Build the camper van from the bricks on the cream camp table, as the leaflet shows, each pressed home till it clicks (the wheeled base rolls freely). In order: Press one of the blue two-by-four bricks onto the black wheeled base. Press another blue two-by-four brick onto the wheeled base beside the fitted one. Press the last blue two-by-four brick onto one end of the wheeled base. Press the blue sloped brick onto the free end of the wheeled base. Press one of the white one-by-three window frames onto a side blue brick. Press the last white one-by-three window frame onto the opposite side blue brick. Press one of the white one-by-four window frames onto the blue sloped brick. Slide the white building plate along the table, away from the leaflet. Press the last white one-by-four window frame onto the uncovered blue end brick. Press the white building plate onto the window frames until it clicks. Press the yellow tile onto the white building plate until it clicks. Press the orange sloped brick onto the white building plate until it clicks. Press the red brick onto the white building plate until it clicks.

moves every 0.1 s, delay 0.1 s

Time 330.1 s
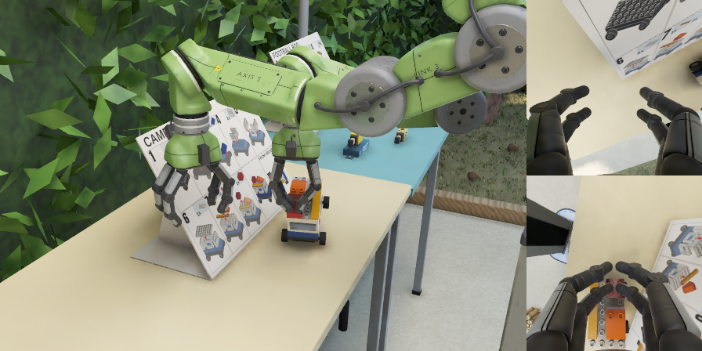C524 R517624502499598483401501516003t519491646i518510647m482509647r482491647e593578517 L472615479500600502584499555071t518543646i518457645m482457645r482543645e541553443

R501495500
R500495500
R500495500501500500500
R500494500
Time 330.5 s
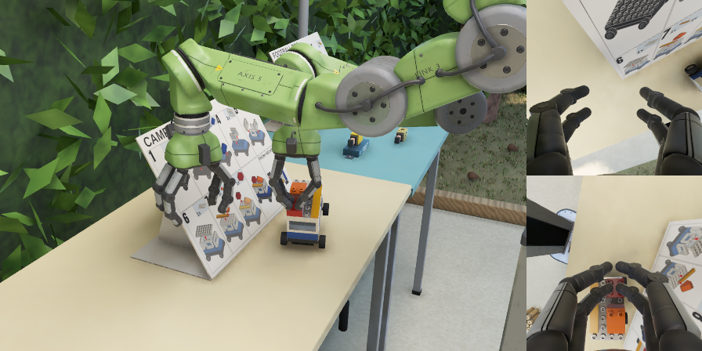C524 R517622502498598483401501516003t519491646i518510647m482510646r482491647e593578517 L472615479499600502584500555071t518543646i518457645m482457645r482543645e541553443

R500493500
R501495500
hold
hold
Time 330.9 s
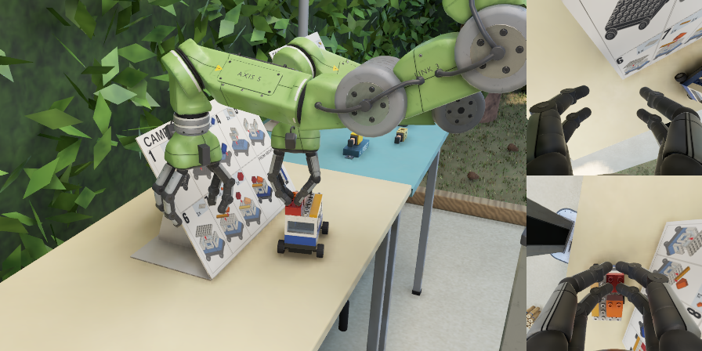C524 R517620502498599484401501516003t519491646i518510647m482510646r482490647e592578517 L472615479500600502584499555071t518543646i518457645m482457645r482543645e541553443

hold
hold
R501495500500500502500
R502488500501500503500t500497500i500503500m500503500r500497500
R505478501503501506500t500491500i500509500m500509500r500491500
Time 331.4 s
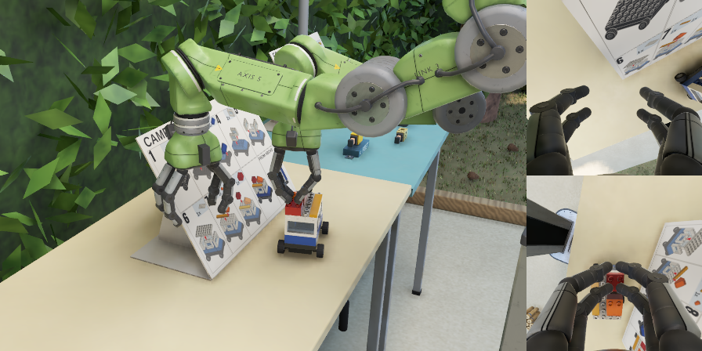C524 R517618502497599484401499516003t519490646i518510647m482510646r482490647e593578517 L472615479500600502584499555071t518543646i518457645m482457645r482543645e541553443

R510472504505501510500t500486500i500514500m500514500r500486500
R519473509506501512500t500484500i500517500m500517500r500483500
R528478514507501513500t500483500i500518500m500518500r500482500
R535488519508502514500t500483500i500518500m500518500r500482500
